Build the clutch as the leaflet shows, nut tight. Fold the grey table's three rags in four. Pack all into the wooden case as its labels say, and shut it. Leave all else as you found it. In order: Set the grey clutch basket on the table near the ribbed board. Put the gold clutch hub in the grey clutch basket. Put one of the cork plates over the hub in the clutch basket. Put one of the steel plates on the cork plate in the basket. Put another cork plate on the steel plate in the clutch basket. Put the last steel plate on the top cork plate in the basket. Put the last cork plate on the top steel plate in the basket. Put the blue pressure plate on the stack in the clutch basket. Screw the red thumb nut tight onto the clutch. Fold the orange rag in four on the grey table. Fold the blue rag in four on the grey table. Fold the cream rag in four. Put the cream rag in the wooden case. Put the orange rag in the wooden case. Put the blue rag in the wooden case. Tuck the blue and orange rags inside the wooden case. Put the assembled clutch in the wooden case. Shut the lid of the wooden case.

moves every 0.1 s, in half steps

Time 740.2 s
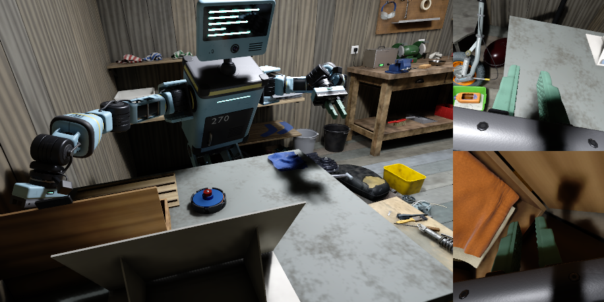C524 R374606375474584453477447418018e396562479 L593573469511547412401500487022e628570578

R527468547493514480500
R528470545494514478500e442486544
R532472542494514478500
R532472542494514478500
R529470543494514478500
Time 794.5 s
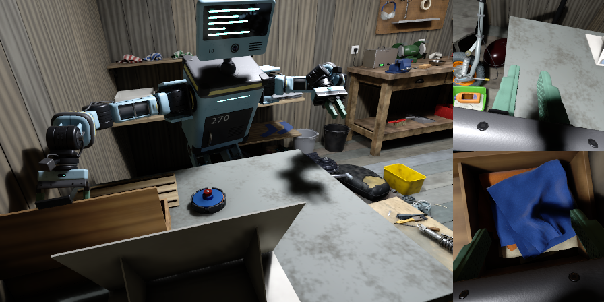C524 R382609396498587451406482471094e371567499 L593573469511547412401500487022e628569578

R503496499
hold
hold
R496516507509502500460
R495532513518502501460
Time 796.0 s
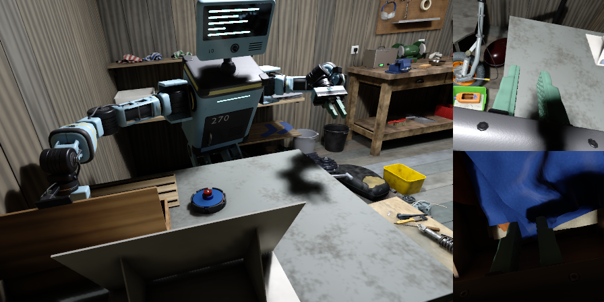C524 R379627403496599485405491470019e381569488 L593573469511547412401500487022e628569578

R497520505
R499506502504500502500
hold
R501500498500500500500
R500500500
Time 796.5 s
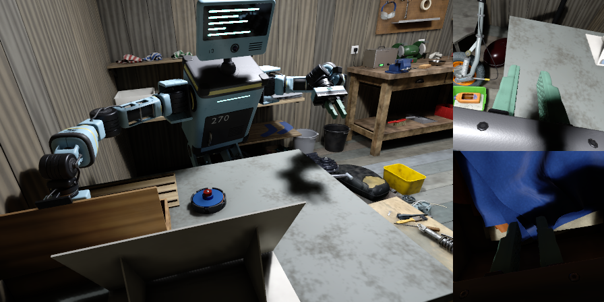C524 R379630404495599489405492470019e384570487 L593573469511547412401500487022e628569578

hold
hold
hold
R500506500
R501512498
R501516498
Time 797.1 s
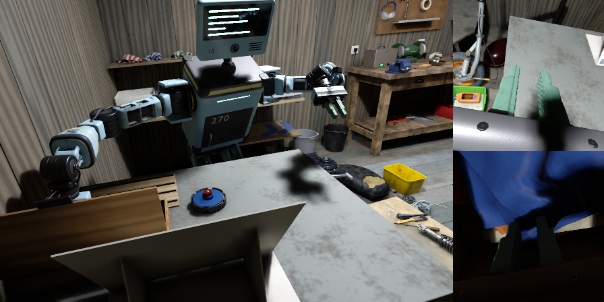C524 R379631404495599489405492470019e384570487 L593573469511547412401500487022e628569578

R500514500
R500508500
hold
hold
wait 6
R504502502
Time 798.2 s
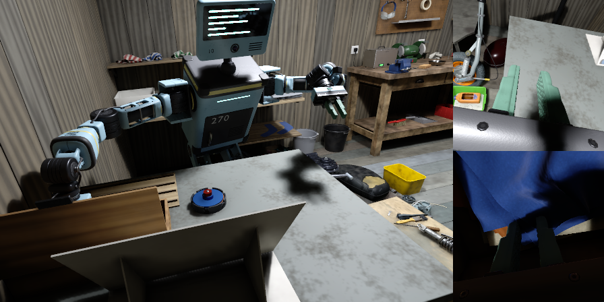C524 R379633404495599489405492470019e384571486 L593573469511547412401500487022e628569578

R508502502
R510500503
R510500503
R510500503
R507500504
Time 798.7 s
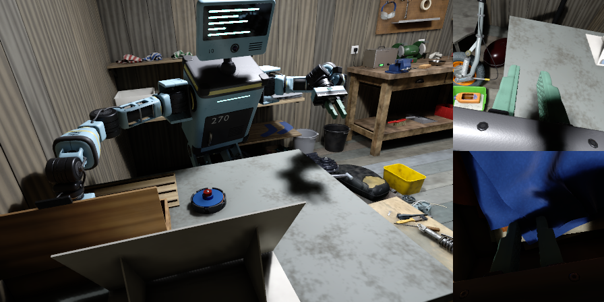C524 R382633405495599489405492470019e383571487 L593573469511547412401500487022e628569578

R505500503
hold
hold
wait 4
R493498496501498498500
R488496493
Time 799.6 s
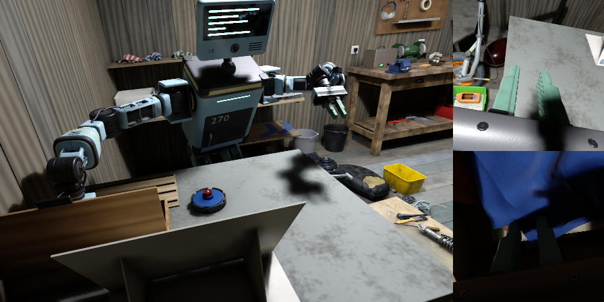C524 R382633405495599489405492470019e383571487 L593573469511547412401500487022e628569578

R488498493
R489502494
R492506498
R498508499
hold
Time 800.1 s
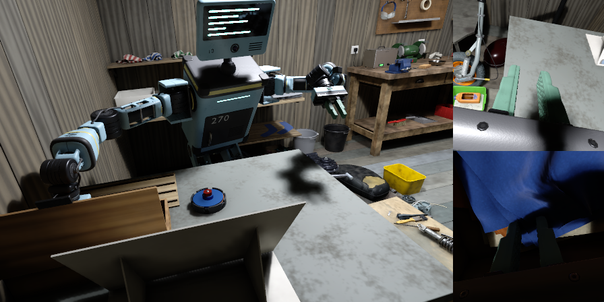C524 R380634404496599490405493469019e384572486 L593573469511547412401500487022e628569578

hold
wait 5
R502502501
R505502503
R510502503499502502500
R512500502e495492504
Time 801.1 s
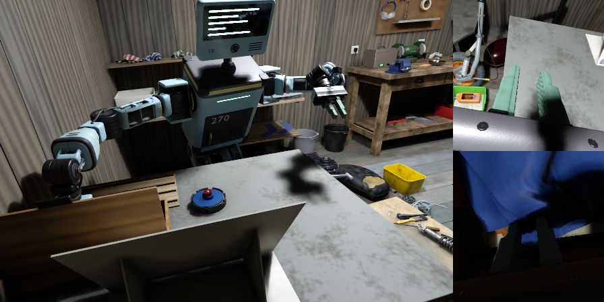C524 R380634404495599489405492470019e384571486 L593573469511547412401500487022e628569578

R510500503
R508502502
R505502503
hold
hold
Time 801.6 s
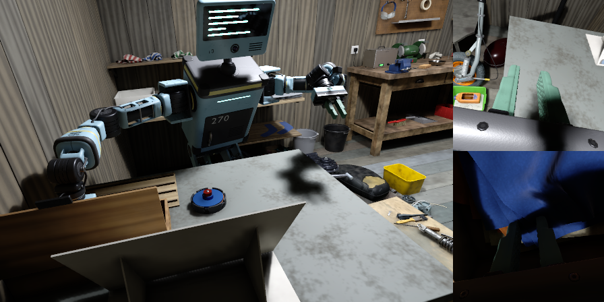C524 R382634405495599489405492470019e383570487 L593573469511547412401500487022e628569578

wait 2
R500500500
R500498500
R503498499
R506500501
R508500502
R507500504
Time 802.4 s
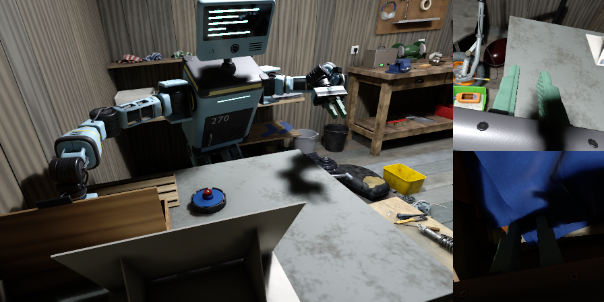C524 R384634405495599489405492470019e383570487 L593573469511547412401500487022e628569578

R507500504
R506500501
R504500500
hold
hold
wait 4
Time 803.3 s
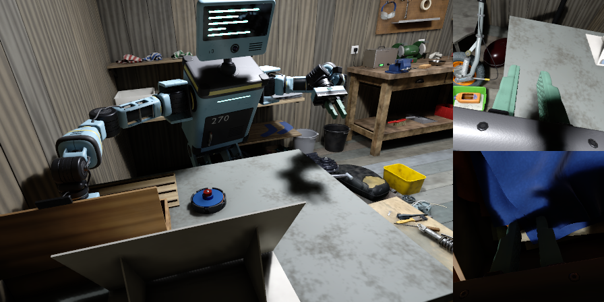C524 R385634405495599489405492470019e382570487 L593573469511547412401500487022e628569578

R500494500
R498488499
R495490497500500504500
R491496495500500509500
R489498492500500512500
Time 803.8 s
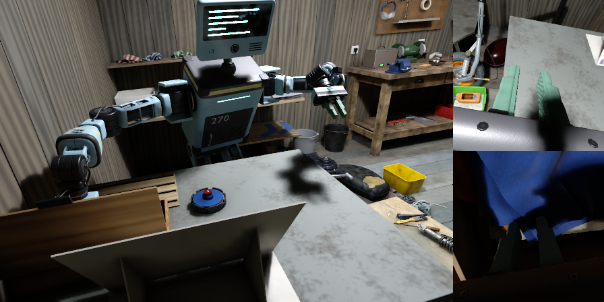C524 R383632404491599489405488470019e383570487 L593573469511547412401500487022e628569578

R489498492500500509500
R494498494499500506500
hold
R500500500
hold
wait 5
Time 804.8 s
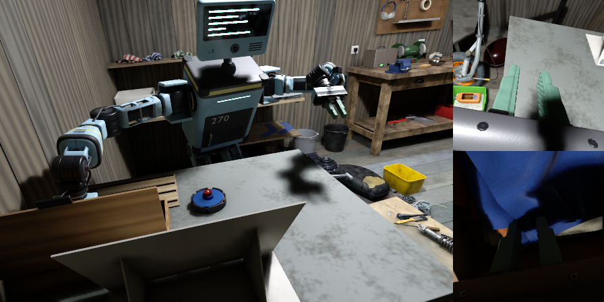C524 R382631404487599489406484470019e384570486 L593573469511547412401500487022e628569578

R500508500
R500514500
R500512500
hold
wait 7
R500500500
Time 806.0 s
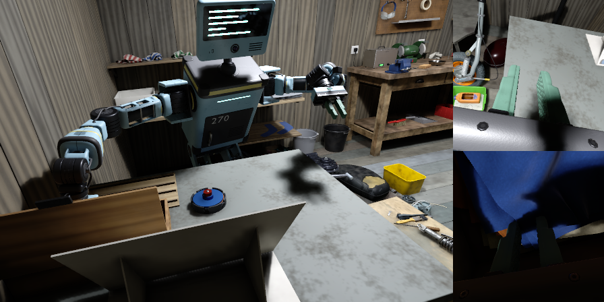C524 R382633404487599489406484470019e384570486 L593573469511547412401500487022e628569578

R500498500
hold
hold
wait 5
R504500502
R508500502
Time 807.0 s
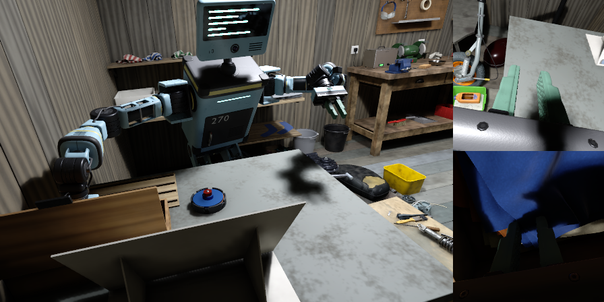C524 R383633404487599489406484470019e384570486 L593573469511547412401500487022e628569578

R510500503
R510500503
R508500502
R508500502
hold
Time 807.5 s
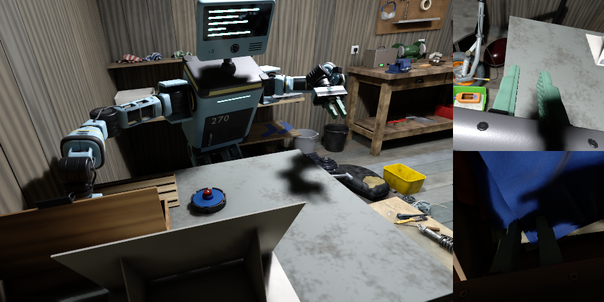C524 R385633404487599489406484470019e384570487 L593573469511547412401500487022e628569578

hold
hold
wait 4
R500482500
R502462501498500499514
R508458498494500494500
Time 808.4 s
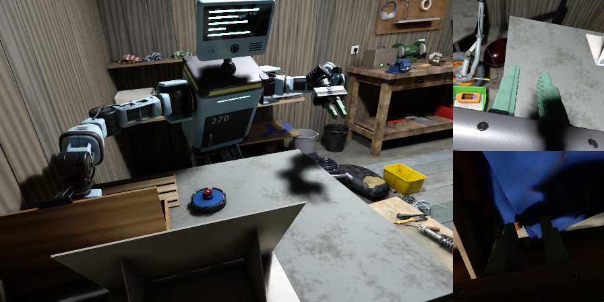C524 R385629404487599488406484471028e383569487 L593573469511547412401500487022e628569578

R515466493491500491500
R519470490489502487500
R522470489487502486500
R519468490487502486500
R521470491489502487500
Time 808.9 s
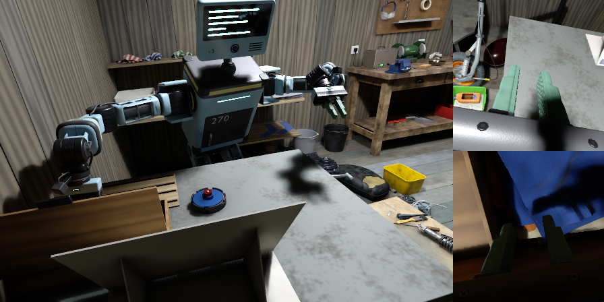C524 R390619402499597477404493473033e379567490 L593573469511547412401500487022e628569578

R531484489495502488500
R543496485500502488500
R550502484503502490500
R550502484503502490500
R549500486504502489500e525490479
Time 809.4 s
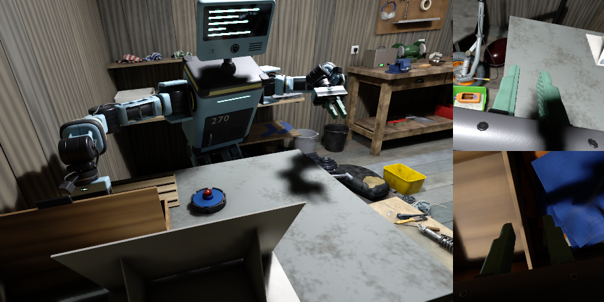C524 R402618398508597477403503475033e383567487 L593573469511547412401500487022e628569578

R544500485503502490500e526490482
R528500490501502494500e517496486
R511500497e504502500
hold
hold
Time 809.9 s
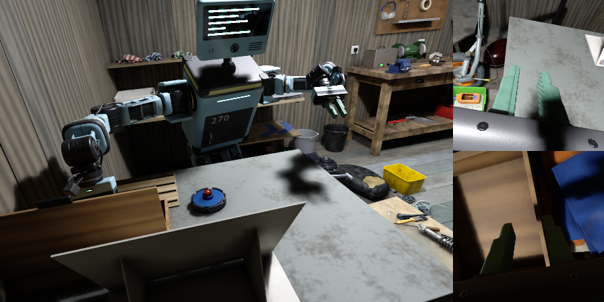C524 R407618396512597478403507477033e387566484 L593572469511547412401500487022e628569578

R497522501504498502500
R498538499508498502500
R498548499511500501500
R500546500508500502500
R500536500506500501500
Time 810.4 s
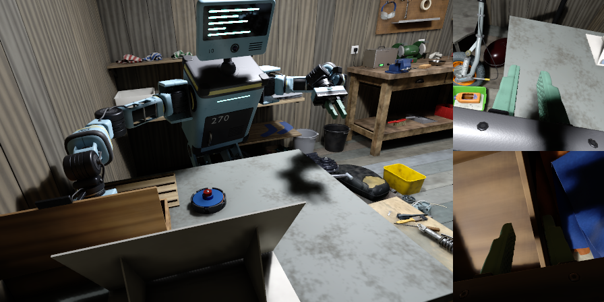C524 R407628396511598485403507476033e391569481 L593573469511547412401500487022e628569578

R500524500
R500522500502500501500
R500522500504500502500
R500522500
R500520500502498501500
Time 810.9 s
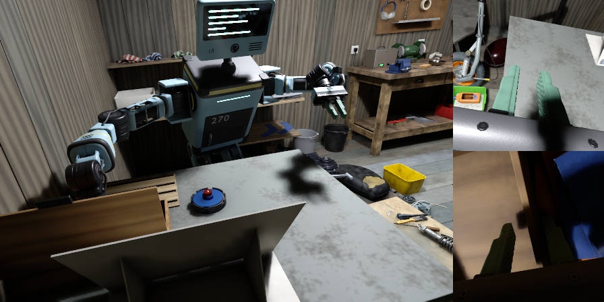C524 R407634396510599487403507476033e394572479 L593573469511547412401500487022e628569578

R498512499502500501500
R500504500
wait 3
R500502500
R500504500
R500504500
R500504500
hold
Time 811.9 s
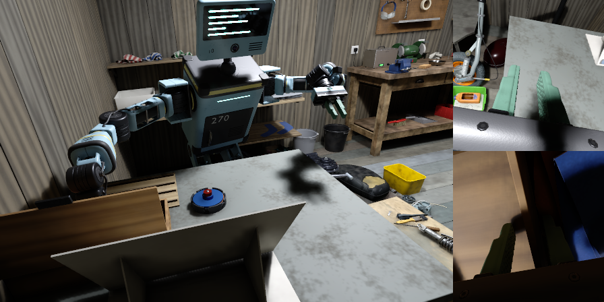C524 R407636396510599488403507476033e395572479 L593573469511547412401500487022e628569578

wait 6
R498504504
R496504507
R493504508
R493504508
R493504508
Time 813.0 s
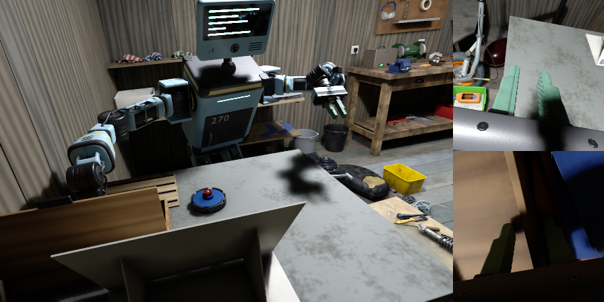C524 R406636398510599488403507476033e393572480 L593573469511547412401500487022e628569578

R492504510
R491504509
R492504507
R495504504
hold
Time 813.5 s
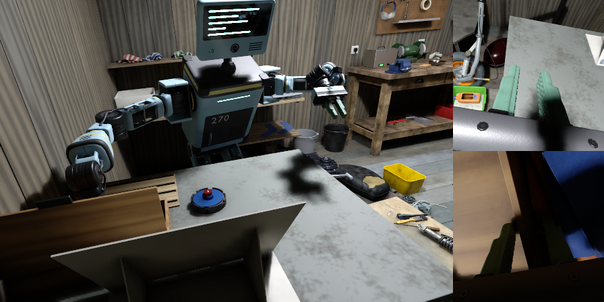C524 R405636399510599488403506476033e390572482 L593573469511547412401500487022e628569578

hold
R495504504
R493504505
R490504506
R490504506
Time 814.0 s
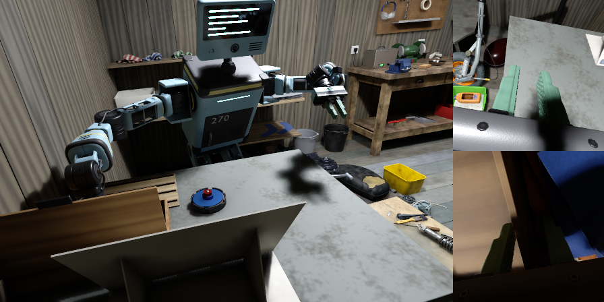C524 R403636400510599488403507476033e389572482 L593573469511547412401500487022e628569578

R490504506
R492504507
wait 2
R497504501
hold
R497502501
R500498500
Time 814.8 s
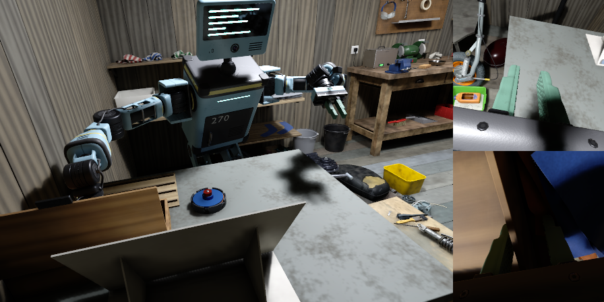C524 R402636401510599488403507476033e387572484 L593573469511547412401500487022e628569578

R502490501501500498500
R505478503
R505470503
R504464500496500500500
R502460501493500501500
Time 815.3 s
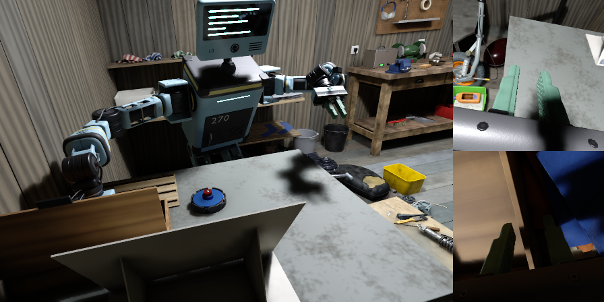C524 R403630402510599487403507476033e386570485 L593573469511547412401500487022e628569578

R500456500490500501500
R500456500490500501500
R500458500491500500500
R500458500490500501540
R494462499483498507540
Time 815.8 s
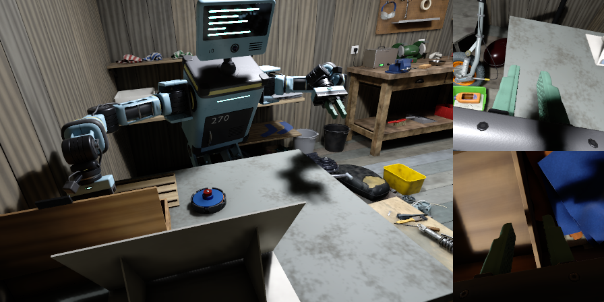C524 R403618402509597478403504476033e381567489 L593573469511547412401500487022e628569578

R487468500477496513540
R482470499475494516540
R483468498473492515532
R485468499473492515500
R485470499475494516500
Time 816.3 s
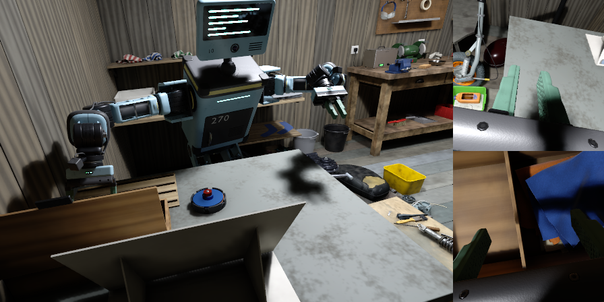C524 R399609401498590457405484471094e373567497 L593573469511547412401500487022e628569578

R485470499476494514500
R485468499474492513500
R484466500473492515500
R487468500476494514500
R491480500485498510500
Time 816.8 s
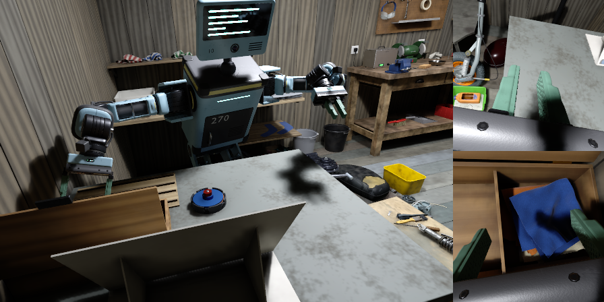C524 R395601401490577437411465471094e367568504 L593573469511547412401500487022e628569578

hold
R500502500500500500500
hold
R497504501503500499460
R484520500511502497460
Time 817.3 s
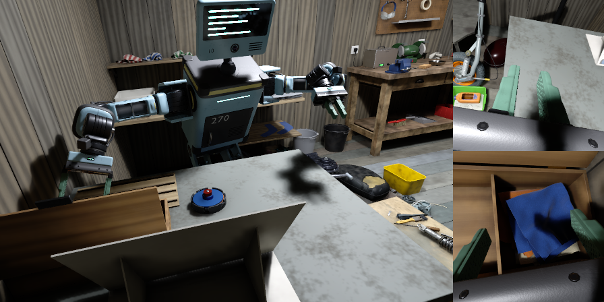C524 R394600401489576436411463472094e367569505 L593573469511547412401500487022e628569578

R472536501519504494460
R465544501524506493460
R466546504527506492460
R467544502527506492469
R465544501526506494500
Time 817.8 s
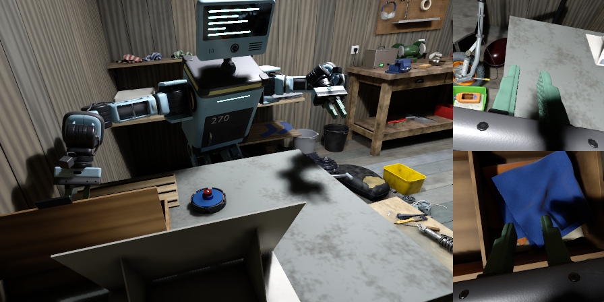C524 R387610402491587452408474470029e370568501 L593573469511547412401500487022e628569578

R467544502526506494500
R468544505526506494500
R473548504525506496500
R479554505527504496500e537498461
R484556505529504497500
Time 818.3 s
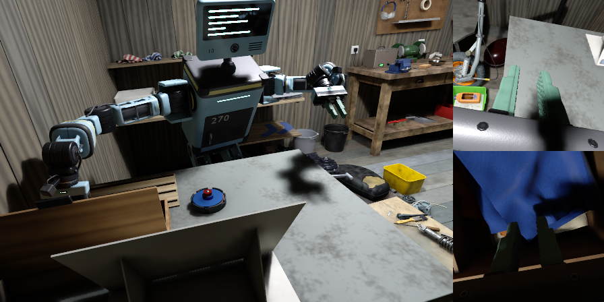C524 R378624403495597478405488470020e377569492 L593573469511547412401500487022e628569578

R486550504526504498500
R492540502
R497522501504500500500
R499514502
R500512500
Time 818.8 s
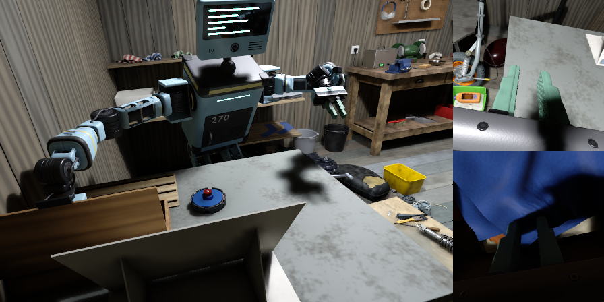C524 R376633404496599490405493470020e385571486 L593573469511547412401500487022e628569578

R504508500
R508504502
R510504503
R511504501
R511504501
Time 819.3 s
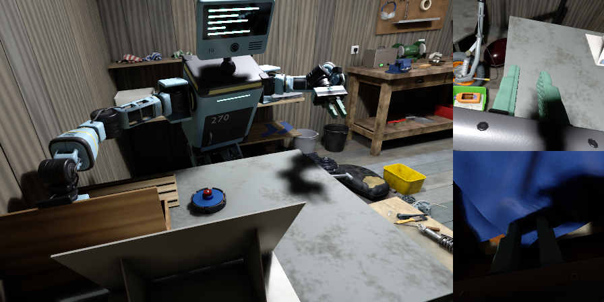C524 R378634404496599489405493470020e384571486 L593573469511547412401500487022e628569578

R512504500
R511504501
R513504500
R512504502
R512504502
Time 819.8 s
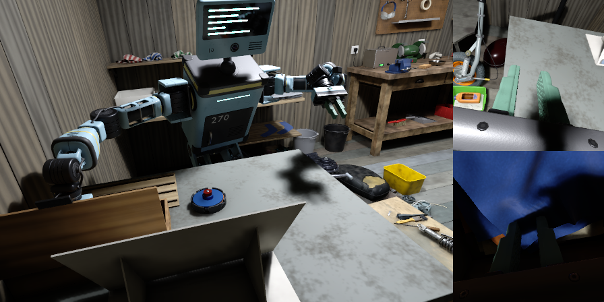C524 R381634404496599489405493470020e384571486 L593573469511547412401500487022e628569578

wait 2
R503504499
hold
R503502499
R503492499
R503478499499498502524
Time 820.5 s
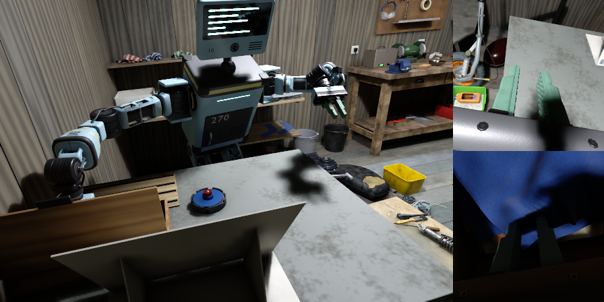C524 R382633404496599490405493470020e384571487 L593573469511547412401500487022e628569578

R508458498489498503500
R513440498477498504500
R515430497470498504500
R516434495472496505540
R524446497474494506540
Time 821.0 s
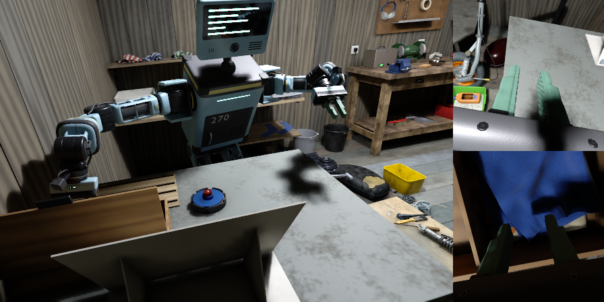C524 R385618403492595471406483470046e375568495 L593572469511547412401500487022e628569578

R531458501473494508540
R534462505474494511533
R534462505474494511500
R535462503474492511500
R534462505474492511500
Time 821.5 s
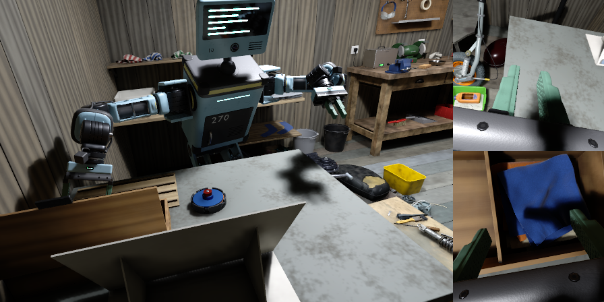C524 R394607404486584448410467470093e369568502 L593573469511547412401500487022e628569578

R536460506472492510500
R533464507475494509500
R523478504485496506500
hold
hold
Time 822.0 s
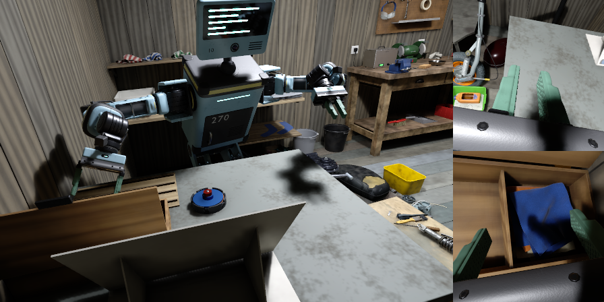C524 R401600405484573433414456473093e367568505 L593573469511547412401500487022e628569578

hold
hold
hold
R532502520506498497475
R565504540515498493500
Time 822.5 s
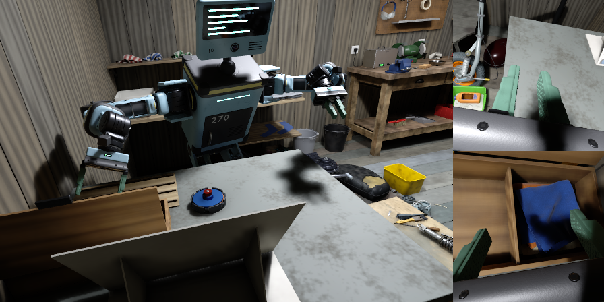C524 R405600408486575436414459471086e367568505 L593573469511547412401500487022e628569578

R579502548520498493500
R579502548520498493500
R579502548518496492500
R579504548518496492500
R579502548519498490500
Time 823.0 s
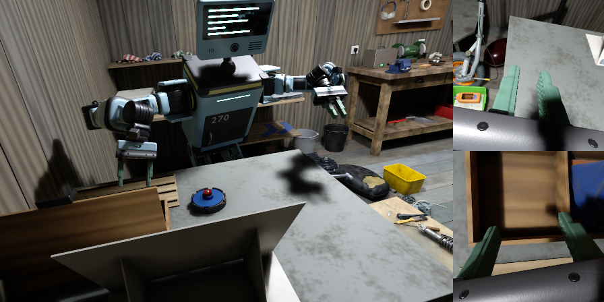C524 R426601421493586449412471462068e372567498 L593573469511547412401500487022e628569578

R579502548521498491500e526488469
R579502548520496493500e529486468
R579502548518496492496e532488467
R576514544519496494500e532494467
R573524538519494494500e534498466
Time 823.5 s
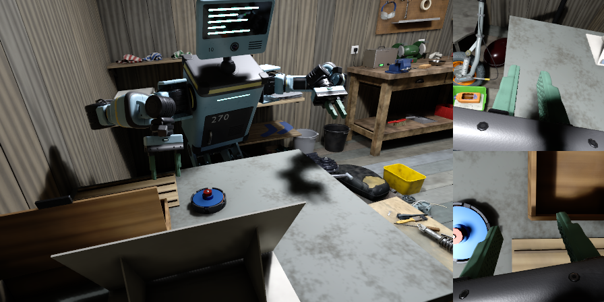C524 R445602432500593464411483457064e380564490 L593573469511547412401500487022e628569578

R569530536518494496500e539498466
R568528535518494496500e540498469
R569526536518492496500e539498471
R569530536518492496500
R569530536518492496500
